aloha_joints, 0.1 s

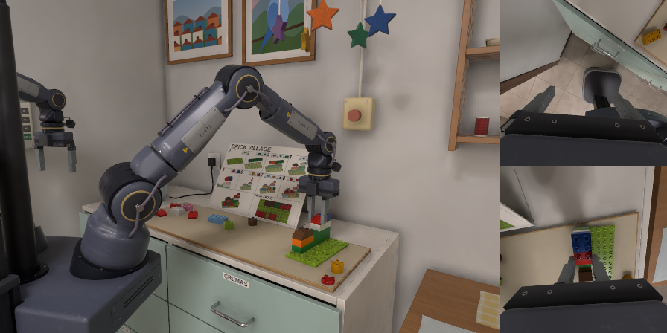R joints 41 31 -8 72 -10 62 -14, 396 -600 91, 1 0 -100, -50 -87 -1, 30. L joints -18 2 -15 111 -21 70 11, 358 259 213, 0 0 -100, 0 -100 0, 110. Torso joints 536. Base. Camera -544 -595 400, 96 21 -17, 21 -98 0
[-0.308, 0.031, -0.256, 1.940, -0.366, 1.214, 0.188, 1.00, 0.717, 0.546, -0.137, 1.255, -0.177, 1.086, -0.243, 0.28, 0.536, 0.000, 0.000, 0.000]

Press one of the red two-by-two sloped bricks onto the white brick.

[-0.308, 0.031, -0.256, 1.941, -0.366, 1.214, 0.189, 1.00, 0.713, 0.551, -0.140, 1.251, -0.183, 1.093, -0.238, 0.41, 0.536, 0.000, 0.000, 0.000]
